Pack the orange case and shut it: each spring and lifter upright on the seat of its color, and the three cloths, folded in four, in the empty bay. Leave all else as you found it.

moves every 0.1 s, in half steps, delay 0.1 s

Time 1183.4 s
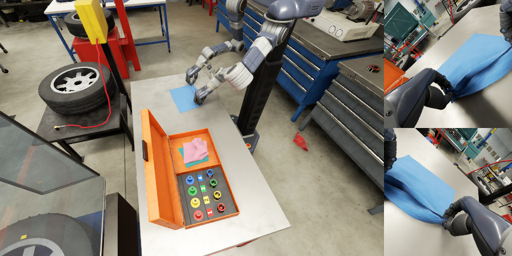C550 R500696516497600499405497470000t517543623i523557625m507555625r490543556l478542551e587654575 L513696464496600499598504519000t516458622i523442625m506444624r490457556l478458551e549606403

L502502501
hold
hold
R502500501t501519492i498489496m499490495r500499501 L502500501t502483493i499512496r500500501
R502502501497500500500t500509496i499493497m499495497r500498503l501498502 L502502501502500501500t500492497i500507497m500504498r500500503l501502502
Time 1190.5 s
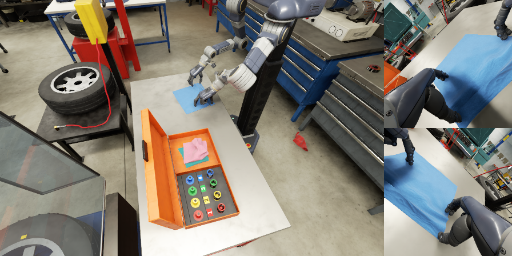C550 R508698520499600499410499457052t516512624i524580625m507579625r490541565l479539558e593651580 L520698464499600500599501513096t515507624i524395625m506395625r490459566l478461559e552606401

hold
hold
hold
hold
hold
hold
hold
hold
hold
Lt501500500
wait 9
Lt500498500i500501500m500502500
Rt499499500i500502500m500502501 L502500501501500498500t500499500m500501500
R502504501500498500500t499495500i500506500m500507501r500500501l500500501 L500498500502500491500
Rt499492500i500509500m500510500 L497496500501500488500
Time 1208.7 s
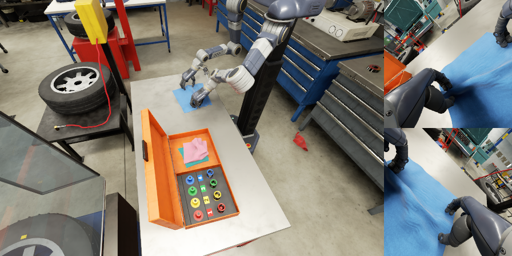C550 R494698509499600500409499459050t515514624i524579625m506579625r490540565l479539559e580656568 L509699461498600500595502531022t515469623i523433625m506432625r490459561l478460556e551609403

Rt501512498r500500497l501501497 Lt500511501i501493500m500494500r500500502l500500502
R503508502t500500501i500496500m500496500r500500497l501500497 Lt501509501m500495500r500500501
Rt499494502i501499500m500499501 Lt501509501i500497500r500500501
Rt499494502r500501497l500500498 Li500501500
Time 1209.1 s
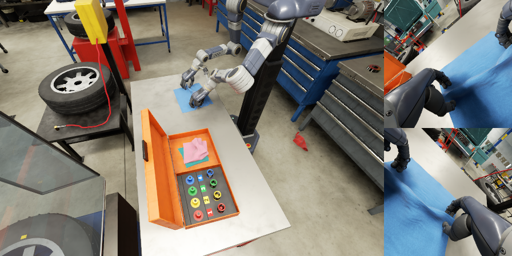C550 R493699509498600499409498459018t516537621i523570624m506570623r490540561l479540555e580656568 L508698461499600500595501531039t514479624i524424625m506425625r490460565l479461559e551609403

Rt499495502i501500501 L504504501m500501500
R503510502t500495502m500501501l500501499 Lt501498500i500501500m500501500
Ri500501501r500501501l500501500 Lt501489499i499503500m500504500r500500498l500500499
R505510504i500501501r500500502l500500501 Lt501482497i499506499m500506499r500500497l501500497
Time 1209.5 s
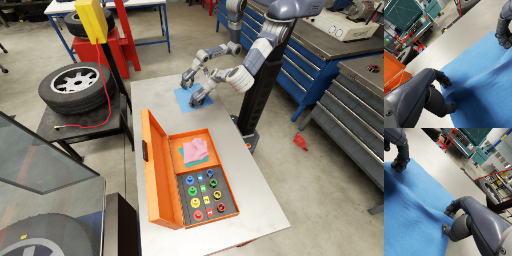C550 R493699509498600499409497459021t515533622i523569625m506569624r490541559l479540553e580656568 L509698461499600500595501531043t515483624i524425625m506424625r490460566l479461559e551609403

R505508504r500500503l500500502 Lt502482496i499507499m500507498
Rt500495501l500500503 L500506500t501490498m500505499r500500497
Rr500500503 Lt500499500r500500497l501500497
Rl501500502 Lt499504502i500500501m500500501
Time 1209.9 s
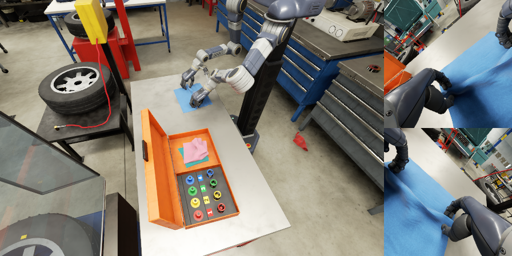C550 R493699509498600499409498459022t516532623i523569625m506570625r490541561l478540555e580656568 L509699461499600500595502531019t516465621i523431624m506431623r490460563l479461557e551609403

Lt499505502r500500497
Rt500497501 Li501500501
Rt500495501i500503500m500502500r500499501l500499501 Lt500505501i501499500m500499500r500499500l500499500
Rt500490501i500506500m500505500r500500502 Lt499509502i501497501m500497501r500500502l500500503
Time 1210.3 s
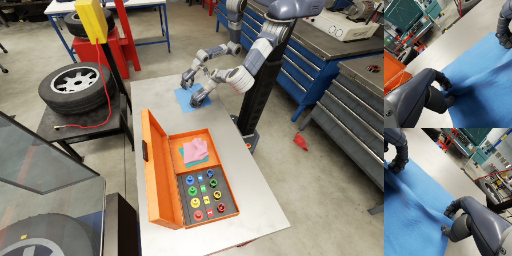C550 R493698509498600499409498459024t515530623i523569625m506570625r490541563l479540557e580656568 L509699461498600499595502531021t516468623i523431625m506431624r491460560l480461554e552610403

Rt500487501i501508500m500507500l500500502 Lt499511502i500495501m500496501r499499505
Rt500486501i501507500r500500502l500500502 Lt499512502l500501503
Rt500487501i501505500 Lt500512501i500496500m500497500r499499503
Rt500488501i500503500 Lt500511501i500497500m500498500r500500502l500500502
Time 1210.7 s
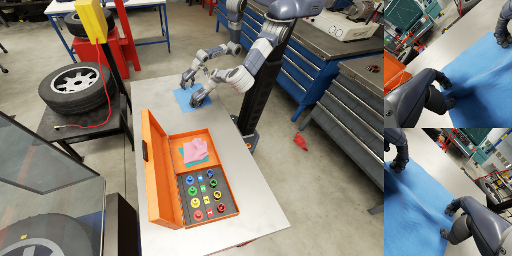C550 R493698509498600499409498459039t515522623i524576625m506577625r490541566l479539559e580656568 L509698461498600500595502531031t515474624i523428626m506427625r490459564l479461557e552609403

Rt500489501m500501501 Lt500510501m500499500
Rt500496501i500498500m500499501 Li500499500m500501500
R505508504t500507500i500497500m500498500r500500499l500500499 Lt501504501m500500501l500500501
Rt501518498i499492499m500494498r500500497l500500497 Lt501494499i500504499m500503499l500499500
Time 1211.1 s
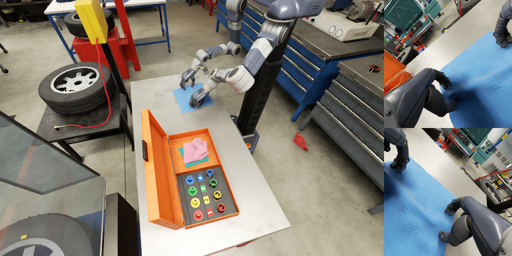C550 R493698509498600500409498459047t515516624i524577625m506577625r490540566l479539560e579657568 L509698461499600500595501531039t514480624i523426626m506427625r490460566l479461559e551609403

Rt502526495i499489498m500490497l501500497 Lt501486498i500507499m500505499r500500497l500500498
Rm500491498r500500497 Lt502481496i499509498m500508497l501500497
R502506501t501508499i500495500m500495500r500500497l501501497 Lt502485497r500500497l501499497
Rt499498502 Lt501495500i500503500m500503500r500500497l501499497
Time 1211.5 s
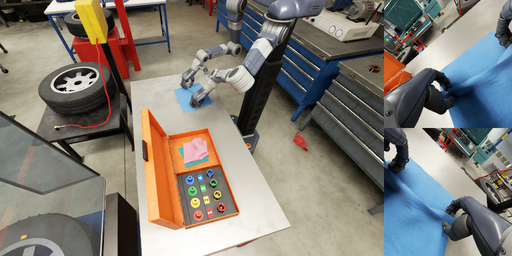C550 R493699509498600500409498459012t517540620i523567623m506567623r491540563l479539557e580657568 L509699461499600500595501531018t516466622i523433624m506433623r490460563l479461557e551609403

Rt499493503i500500501m500500501r499500497 Lt499503501
Rm500500501r499500497l500500498 Lt499506502m500499501r500500497l500500498
Rt499495501i500500501 L504502501i500500501m500500501r500500497l500500498
Ri500500501m500500501r500501499l500501499 Lt499504502m500499501r500499498l500499499
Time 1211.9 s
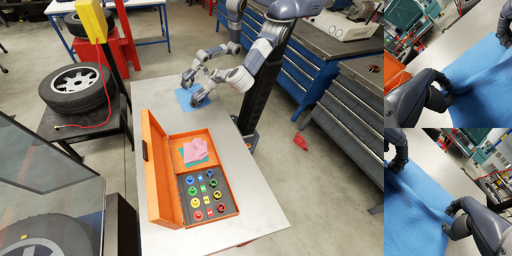C550 R493699509498600499409498459016t516535622i523566624m506567624r490540559l479540554e580656568 L509699461498600500595502531016t516466622i523435624m506434624r490460560l479460554e552610403

Rt499495502i500501501r500501501l500500501 Lt500504502i500499501r500499500
Rr500501502l500500502 Lr500499502l500500502
Rr500500502 Li501500500r500500502
Rt500495501m500501500r500500502l500500502 Lt500504501i500499500r500500502
R502508501t500494501r500500502 Lt499505501r500500502l500500502
Rt500492501i501502500m500502500r500500502l500500503 Lt499506501r500499503
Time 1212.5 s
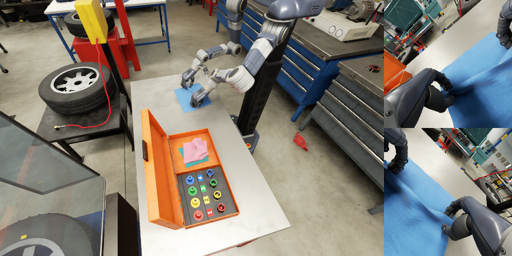C550 R493698509498600499409498459018t515533623i523566625m506567625r490541561l478540555e580656568 L509698461499600500595501531018t516467623i524434625m506433625r490459561l478460555e552609403

Rt500494501i501500500m500499500r500500502l500500502 Lt499504501i500501500m500502500r500501505l501501504
Rm500499501r500500502 Lt500499500m500501500r500501503
Rt500500501m500499500r500499503l501499502 Lt501492498i500504499m500504499r500501499l501501500
Rt501506499i499497499m500498499r500499500l501499500 Lt501486496i499507498m500506498l500500497
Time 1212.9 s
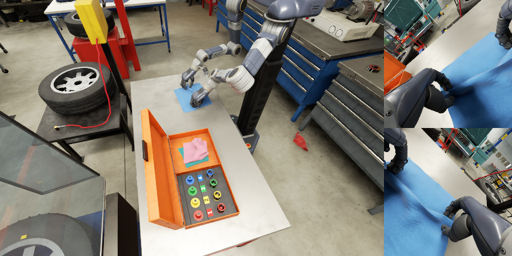C550 R493698509498600499409498459021t515531623i524567625m506567625r490541563l478540558e580656568 L509698461499600500595501531018t515468623i523435625m506434625r490460566l479461559e551609403

Rt501512497i499494499m500495498r500500497l501500498 Lt501486495i499507498m500507497r500500497
Rt502520493i498490497m499491496r500500497 Lt501486495i499507498m500507497r500500497l501500498
Rt502518493i499490497m499491497r500500497l501501497 L500504500t501492497r500500497l501499498
Rt501510497i499494499r500500497 Lt501495499i500503500m500503500l501499498
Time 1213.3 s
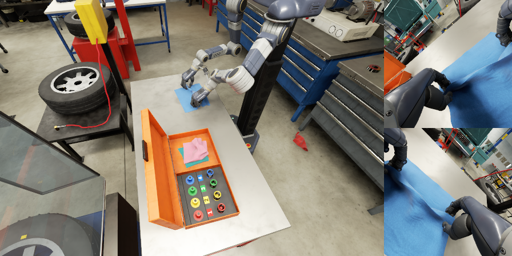C550 R493699509498600499409498459005t516541621i523561624m506562623r490540562l479540557e580657568 L509699461499600500595501531001t516456620i523441623m506440622r490460562l479461556e552610403

Rt500503499i500497500m500498500l500500498 L503502500t500497500i500502500m499502500r500500497l500500498
R503506502t500500501i500498500m500500501r500501497l500500498 Lt500500501i500501501l500500498
Rt500498501i500499500l500500498 Lt499502501m500501500r499499497l500500498
R503508502t499496502i500500501m500501501r500501497l500501498 Lt499504502i500500501m500500501
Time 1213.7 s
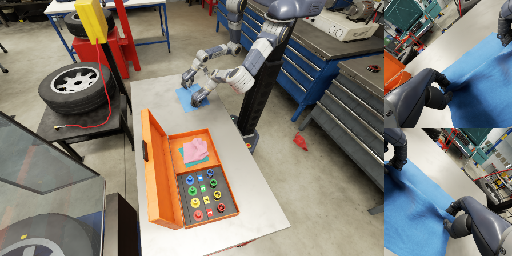C550 R493699509498600499409498459000t516544620i523559624m506559623r490540559l479540554e580656568 L509699461498600500595502531001t516456621i523441624m506440623r491460559l479460553e552610403

Rt499496502i500501501 Ll500499499
Rt499495502m501502501r500500501l500500501 Lt499504502i501498501m500499501r500500501l500500501
Rt499492503i501502502m501501502r500499509l501498507 Lt499507502i501499501m500500501r500501509l500501508
Rt500498501i501502501m500501501 Lt500502501r500501508l500502507
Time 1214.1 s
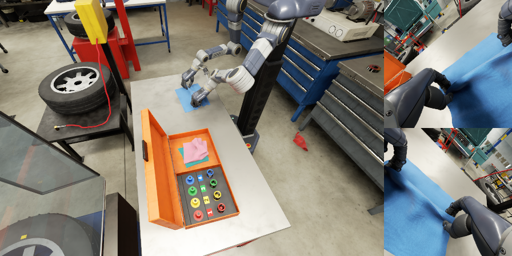C550 R493699509498600499409498459003t516541622i523559624m506560623r490541557l478541552e580656568 L509699461498600500595502531003t516459623i523442624m506440624r490459557l479459552e552610403

Rt500505499i500499500m500497500r500500503l500499503 Lt500497499i500501500m500502500r500500503l501500503
Rt501509497i499497499m500495498r500500497l500500497 Lr500500497l501499497
Rr500500497l501500497 Lr500500497l501499497
Rt501513495i499494498m500494497r500500497l501501498 Lt501492498i499503499m500504499r500500497l500500498
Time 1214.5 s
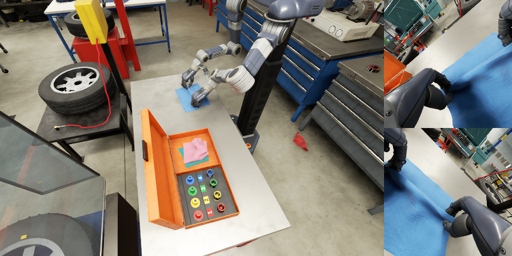C550 R493699509498600499409498459001t516542622i523558624m506558624r490540563l479539557e580656568 L509699461498600500595502531002t515459623i523442625m506441624r490460563l479460557e552610403

Rt502515494i499493498m499494497r500500497l501501498 L504504501t502487495i499506498m500506497r500499497l500500498
Rt502517492i499491497m499493497 Lt502482492i498509497m500509496
Rt502518492m499492497r500500497l500500498 Lt503481492i499510497r500499497l500499498
Rl500500498 Lm499509496l500499498
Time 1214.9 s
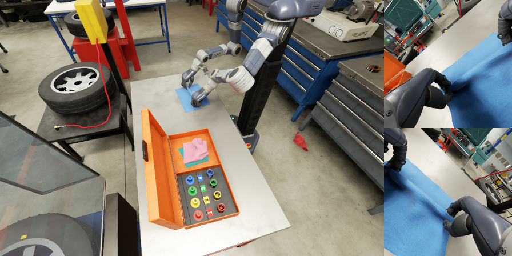C550 R493699509498600499409498459000t516543622i523558624m506557623r491540560l479540554e580656568 L509699461498600499595502531000t515457622i523443624m506442624r490459559l479460554e552610403

Rr499501498 Lm499510496r500499498l500499498
Ri499490497l500501498 L502504501t502481491i498510496l500499498
R503508502m500492496 Lr500499499
Rr500501499 Lt502480491
R503508502t502519491l500501499 Lr499499499
Rr500501499
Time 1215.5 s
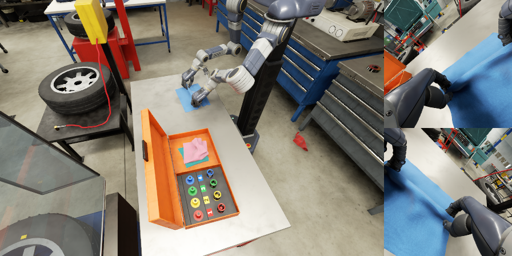C550 R493699509498600499409498459000t516543622i524557624m507556624r490542556l478541551e580656568 L509699461498600499595502531000t516457623i524443624m506442625r490458556l478458551e552610403

Rr500502499 Lm499511495
Ri498490496
hold
R503506502
R502496501 L500494500
R499484502 L497480500
R492466501499500502500 L488464499498500503500
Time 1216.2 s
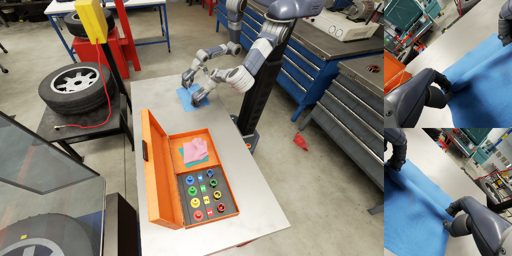C550 R493698509499600500409499459000t516543622i524558624m507556624r490543556l478542551e579657568 L509698461499600500595501531000t515457623i524443625m506443624r489458556l478458551e552609403

R487456500498502503500 L484454498498502506500
R483452499496502505500 L480452497497502508500e492470494
R480452500497502508500 L477452497497502508500e491470495
R477454500497502508500 L473454499498502509500e492474497
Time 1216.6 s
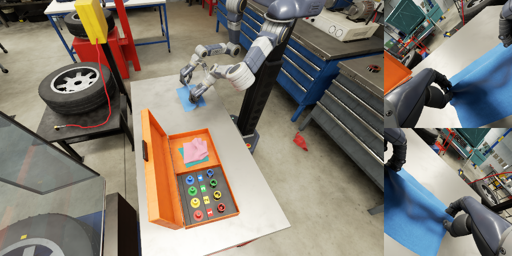C550 R489689509496600498409495460000t516543622i524558624m507556624r490543556l478542550e578657566 L504688460494600498595506530000t515457623i524443625m506443625r489458556l478458551e551604402

R476456499497502508500 L472456496498502509500e494472495
R472458496497504510500 L469458494497504510500
R470460497496504512500 L467460494496504512500
R468462495495502513500 L465462496496502515500
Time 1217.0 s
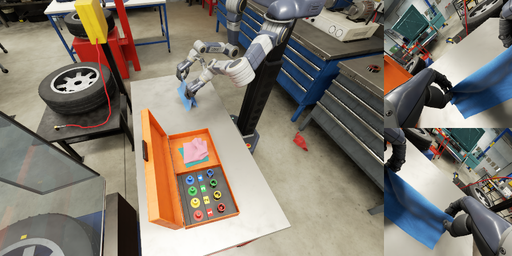C550 R483679508489599495408488462000t516543622i524558624m507556624r490543556l478542551e574658562 L497679459487599496595513527000t515457623i524443625m506443625r489458556l478458551e550598401

R468466495495502513500 L464466494496502515500
R465470496495502513500 L461468492496502515500e493482502
R461472495495504513500 L459472491496504515500
R458478492495504513500 L456480491496504515500
